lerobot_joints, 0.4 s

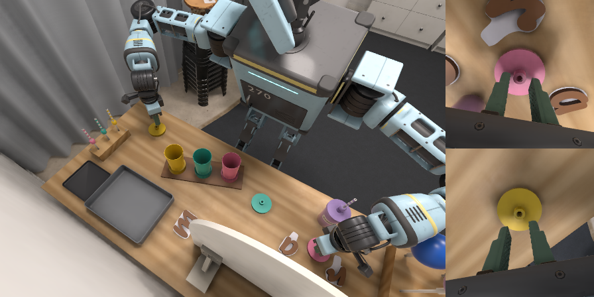R joints 98 88 -86 131 -100 80 -105, 339 -393 71, 0 0 -100, -50 -87 0, 26. L joints 111 74 -101 115 82 -76 90, 420 385 43, 0 0 -100, 74 -67 0, 27. Torso joints 415. Base. Camera 720 159 814, -47 -27 -84, -55 84 4
{"right_j1.pos": 98.0, "right_j2.pos": 87.6, "right_j3.pos": -86.0, "right_j4.pos": 131.4, "right_j5.pos": -99.8, "right_j6.pos": 80.4, "right_j7.pos": -105.3, "right_grip.pos": 23, "left_j1.pos": 110.5, "left_j2.pos": 73.7, "left_j3.pos": -101.5, "left_j4.pos": 114.8, "left_j5.pos": 81.8, "left_j6.pos": -75.9, "left_j7.pos": 89.9, "left_grip.pos": 25, "t1.pos": 415.3, "forward.pos": 0.0, "left.pos": 0.0, "turn_left.pos": 0.0}

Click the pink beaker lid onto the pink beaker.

{"right_j1.pos": 98.0, "right_j2.pos": 87.6, "right_j3.pos": -86.0, "right_j4.pos": 131.4, "right_j5.pos": -99.8, "right_j6.pos": 80.4, "right_j7.pos": -105.3, "right_grip.pos": 23, "left_j1.pos": 108.3, "left_j2.pos": 73.0, "left_j3.pos": -102.1, "left_j4.pos": 113.6, "left_j5.pos": 80.0, "left_j6.pos": -73.3, "left_j7.pos": 89.9, "left_grip.pos": 25, "t1.pos": 415.3, "forward.pos": 0.0, "left.pos": 0.0, "turn_left.pos": 0.0}
